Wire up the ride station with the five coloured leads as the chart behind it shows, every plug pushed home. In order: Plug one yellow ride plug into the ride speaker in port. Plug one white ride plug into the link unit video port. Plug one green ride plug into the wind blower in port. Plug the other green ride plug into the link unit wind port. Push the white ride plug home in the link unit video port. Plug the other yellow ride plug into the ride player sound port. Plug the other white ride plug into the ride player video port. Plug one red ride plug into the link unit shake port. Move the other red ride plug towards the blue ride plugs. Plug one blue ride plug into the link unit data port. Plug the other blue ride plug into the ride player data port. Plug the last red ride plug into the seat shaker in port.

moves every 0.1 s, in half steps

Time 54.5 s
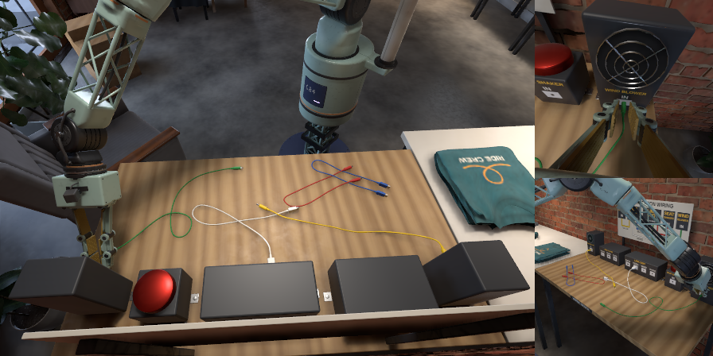C555 R383670304502572431400500497023e452536421

R524450554500476500500
R545456579501462499500
R564470593503452497500
R583492601504446499500
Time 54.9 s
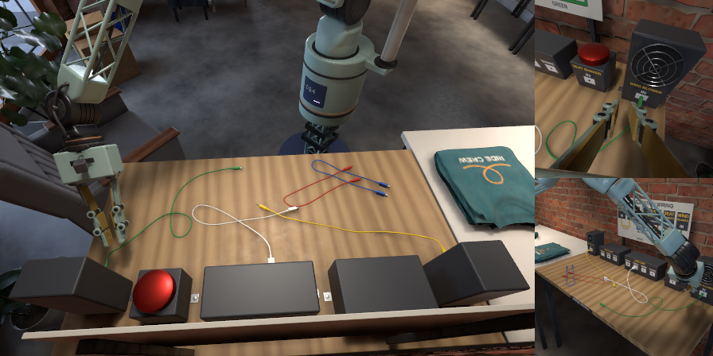C555 R393662321518573434404498472023e451526430

R591502604503444497500
R598510605504442496500
R597512607506442497500
R598510605506442497500
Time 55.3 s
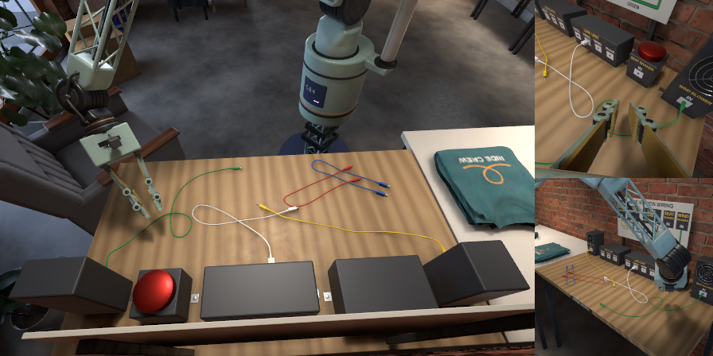C555 R413663343540574446421497438023e449520437

R598510605506440497500
R597512607506440497500
R595510608506442497500
R595510608506442497500
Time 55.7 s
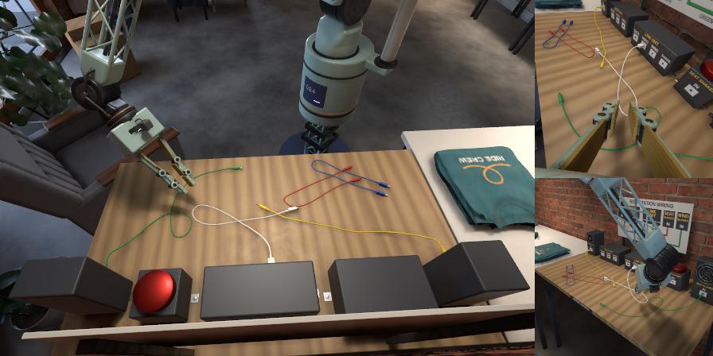C555 R433665365556575465450497413023e451515439

R595512605507442499500
R593514602507442499500
R588518598507444499500
R579528588507450499500
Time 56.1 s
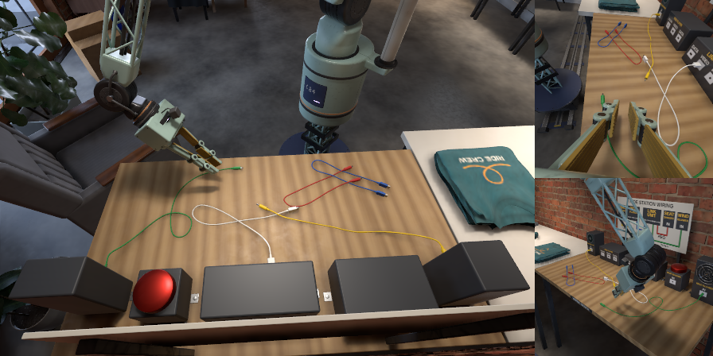C555 R451669386564576489486497401023e455511438

R569532575507458499500
R547528555504468499500
R530520535504478499500
R514510517
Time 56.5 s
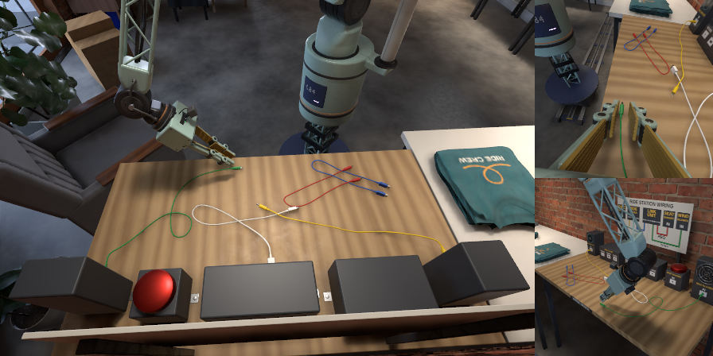C555 R460674396565576502504499400023e458511435

hold
hold
hold
R504512499
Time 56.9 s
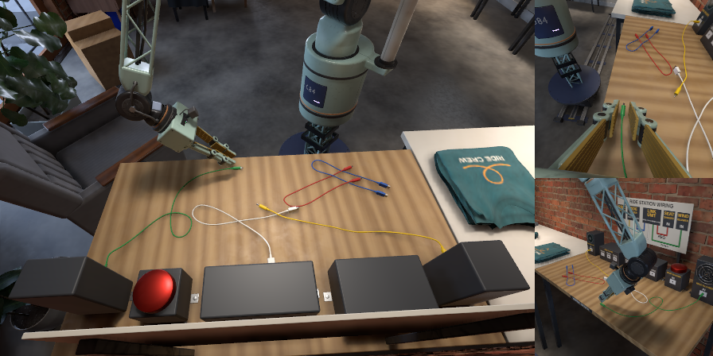C555 R460674396565576503505500400023e458511434

R507524499
R510538499
R508542500
R504536499
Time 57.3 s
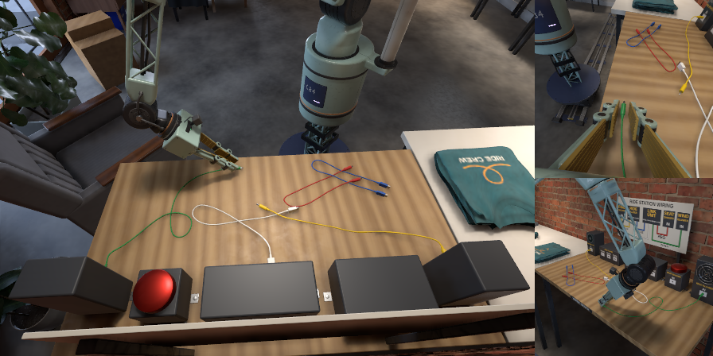C555 R462682396565576504505500400023e456516431

R501524499
hold
hold
R499500501499500501477
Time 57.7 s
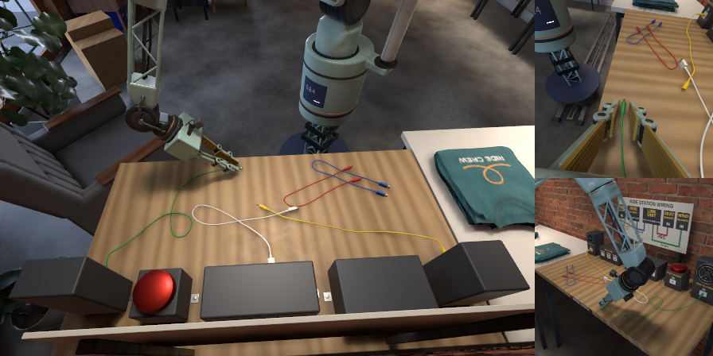C555 R462684396565576503505500400023e455518430

hold
R500500500
hold
hold
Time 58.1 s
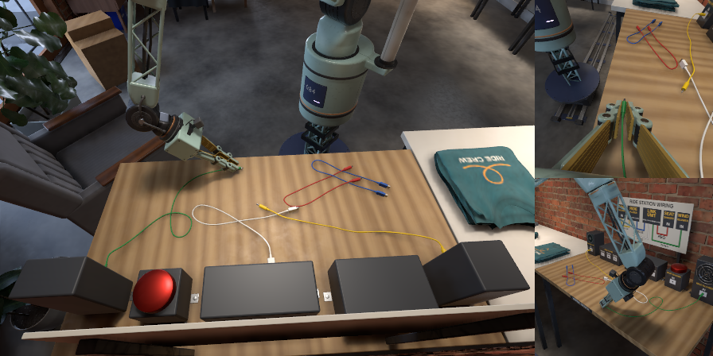C555 R462684396565576503505499400010e455518431

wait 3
R500488497
R503474492500504500500
R505454476501516501500
R509440458500528500500
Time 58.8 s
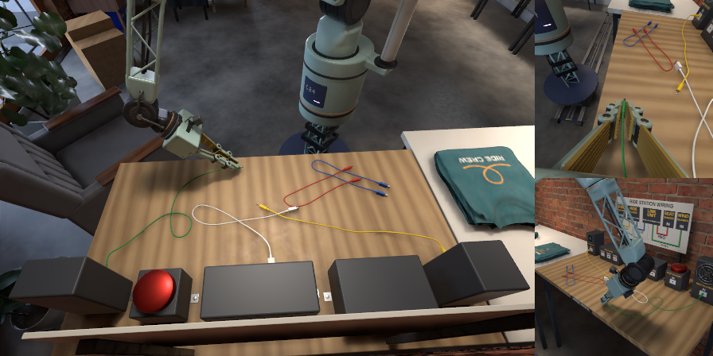C555 R463679394564577500500500400010e457514432

R516432435499542499500
R519438418499552499500
R522456401499558499500
R522472390497562497500
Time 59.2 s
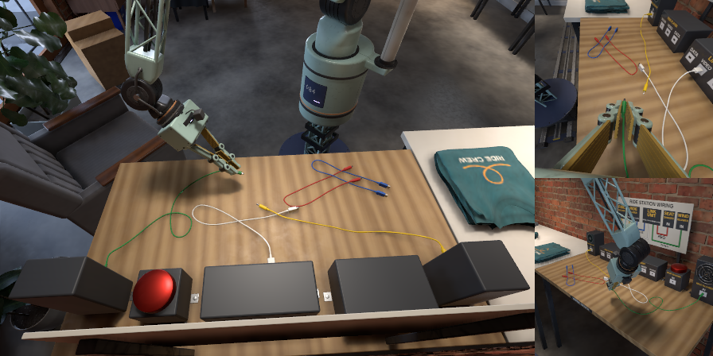C555 R467666377560577480467501406010e465502435

R525486382496562498500
R525490382494562500500
R527492380496562501500
R525494382496562501500
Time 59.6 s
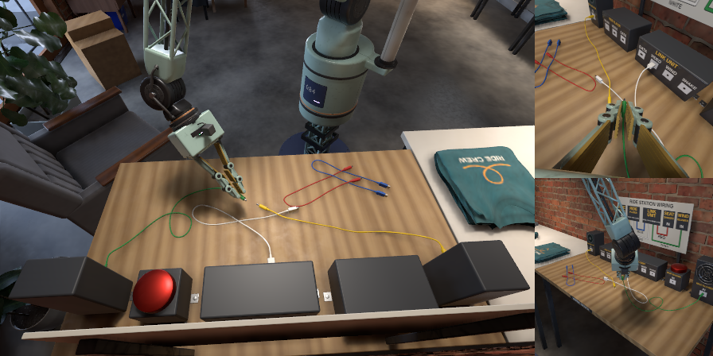C555 R472664353547576456431501428010e475496430

R525494385497560503500
R524496389497558503500
R521500400499554501500
R518506408499550501500
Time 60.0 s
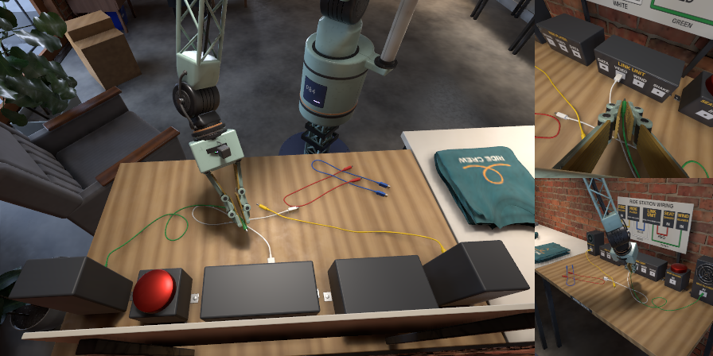C555 R477663330526577441408501461010e489493421

R517518420497546503500
R513536432497540503500
R508546451497534503500
R503542469499524501500
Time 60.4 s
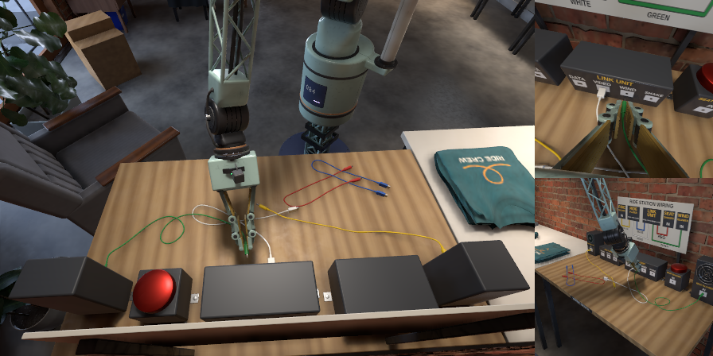C555 R480669315508576436401501488010e499496410

R503526483499514501500
R502512493
R501506499501502501500
R500502500
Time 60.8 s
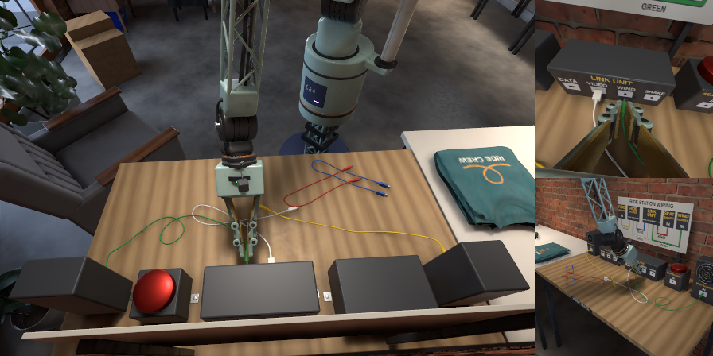C555 R481673313503576435400500495010e501499406

hold
R499502496
R500500486500502500500
R502500476
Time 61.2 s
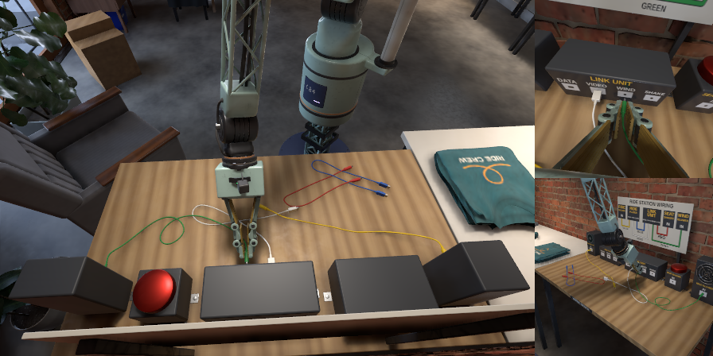C555 R481673312503576435400500495010e501499406

R502500470
R501500469
R502500470
R502498470
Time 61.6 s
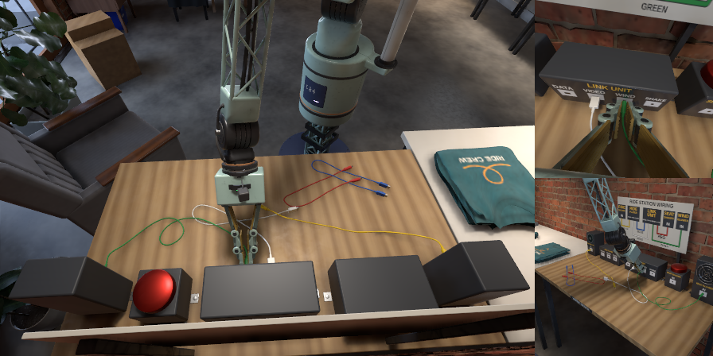C555 R481673307503577437400500496010e503500404

hold
R500498480
hold
hold
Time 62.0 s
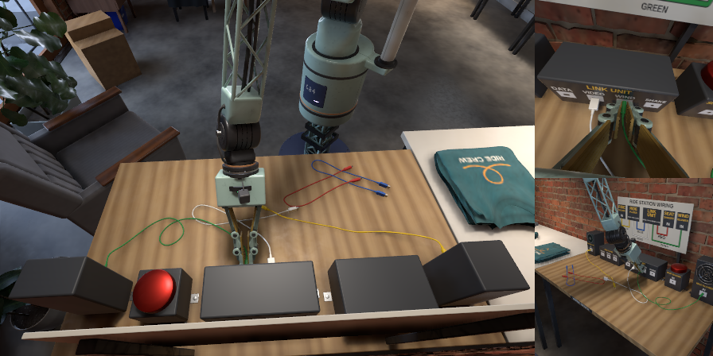C555 R481673307502578437400500496010e504500403

R500500492
R500500503
R500500506
hold
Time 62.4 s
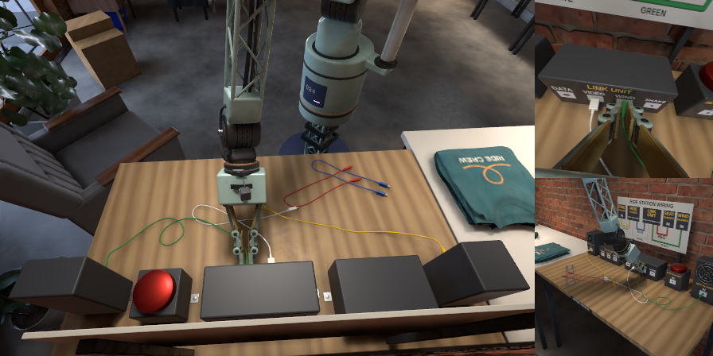C555 R481673307502575434400499496010e503501404

hold
R501500501501500501513
R501500499
R501500499501500499500
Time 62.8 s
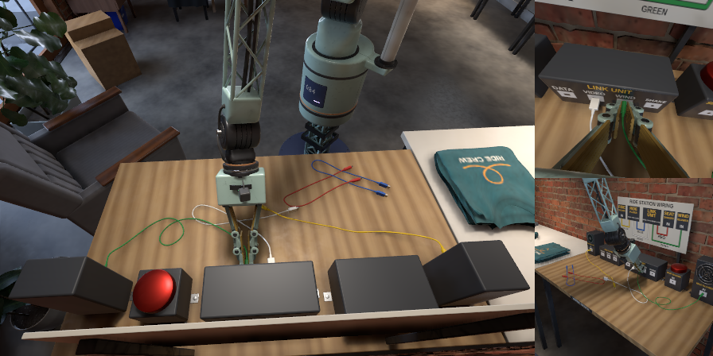C555 R481673307502576436400499496016e503500404

hold
hold
hold
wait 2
R501490504
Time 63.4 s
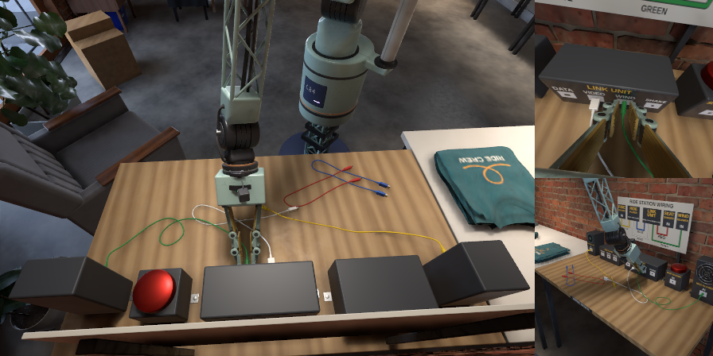C555 R481673307503577436400500496023e503500404

R504478510500500500509
R521466513
R541462516
R562464513
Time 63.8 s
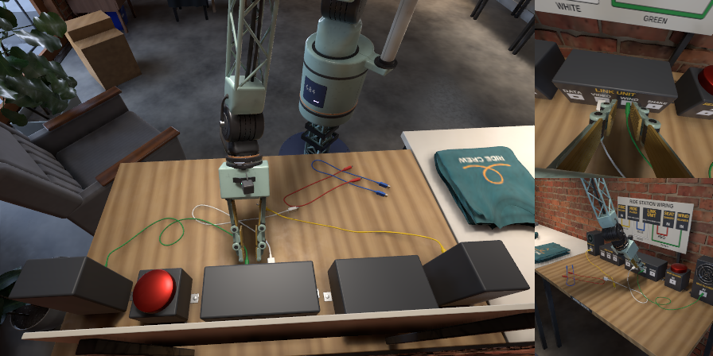C555 R485667309503576436400500496032e507495407

R571468510500498500500
R562480504
R542488504
R520494500
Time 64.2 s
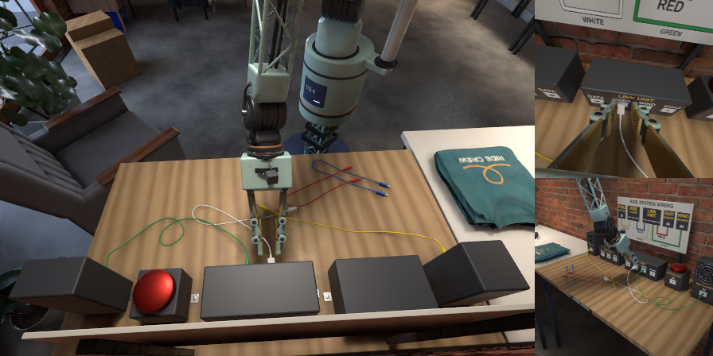C555 R498661311502576435400500496032e516489408

hold
hold
hold
hold
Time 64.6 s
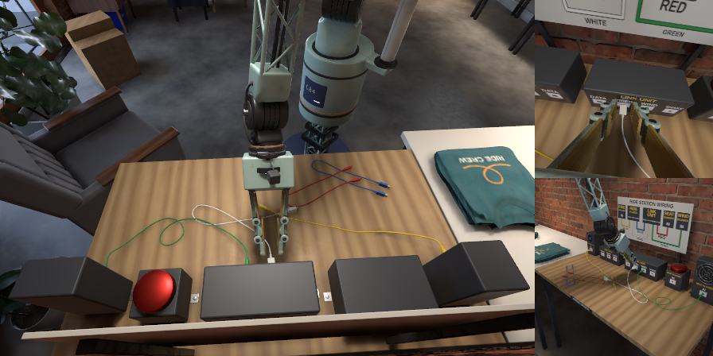C555 R498661311503576436400500495032e516488408

R500512497
R500526492
R502542487
R502548487
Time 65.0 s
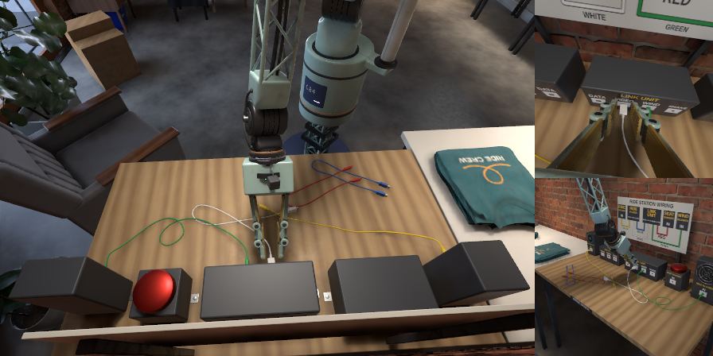C555 R498666310503577436400500495032e515492405

R500540492
R500526497
hold
hold
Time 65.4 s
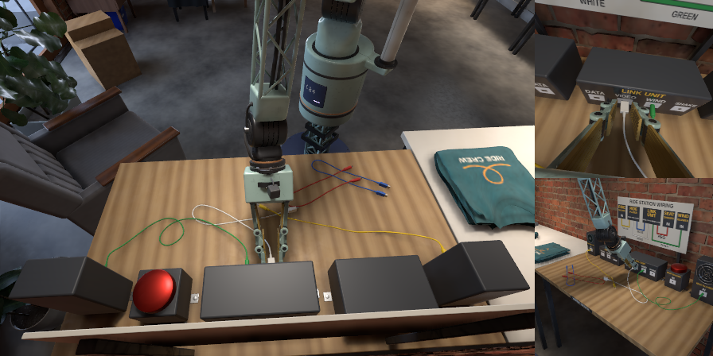C555 R499672309503576436400500495032e513497401

R500500500
R500500500500500500468
hold
hold
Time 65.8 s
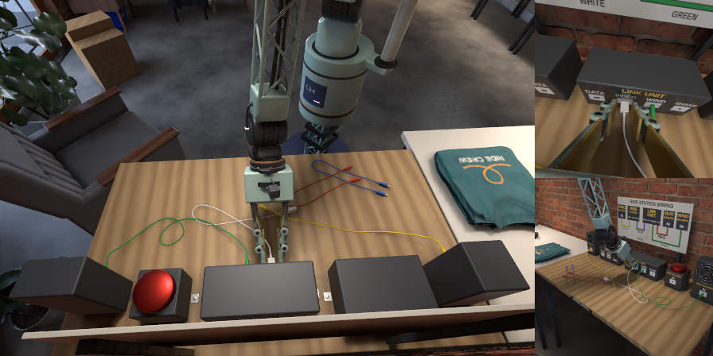C555 R499672309503576436400500495029e513497401

hold
hold
hold
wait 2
R499500493
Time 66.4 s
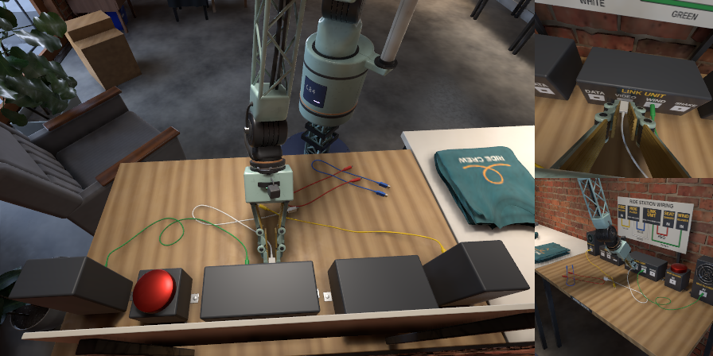C555 R499672309503576436400500495018e513497401

R500500486
R500500477
R499500473
R501500475
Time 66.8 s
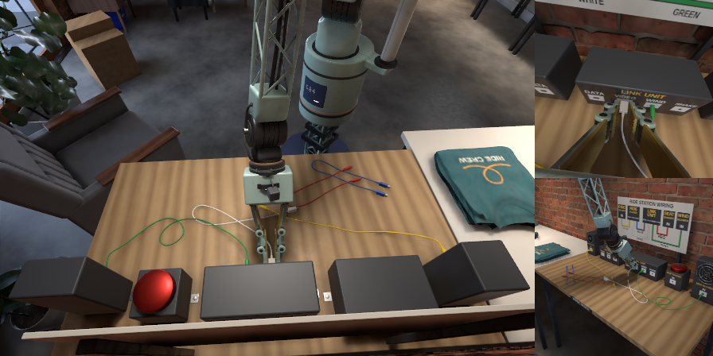C555 R498672308503578438400500495018e514497401

hold
hold
R499500490
R500500503
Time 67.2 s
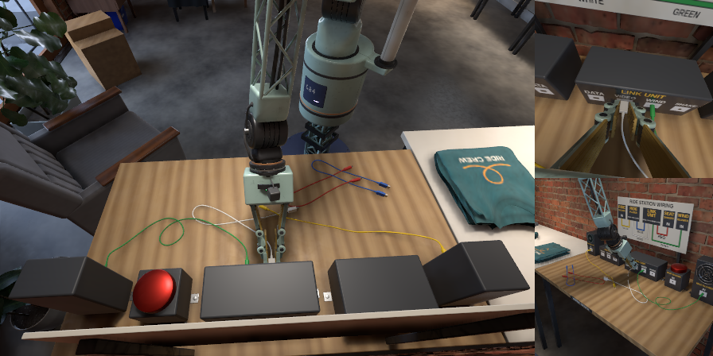C555 R498672308503578437400500495018e514497401

R500500506
hold
hold
R501500501501500501513
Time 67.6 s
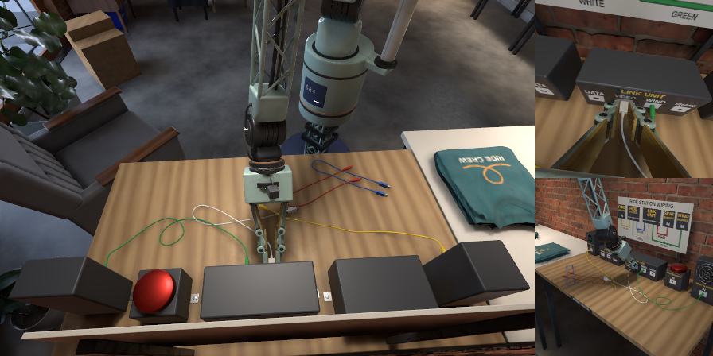C555 R498672308504576436400501495018e513497401

R500500500
hold
hold
hold
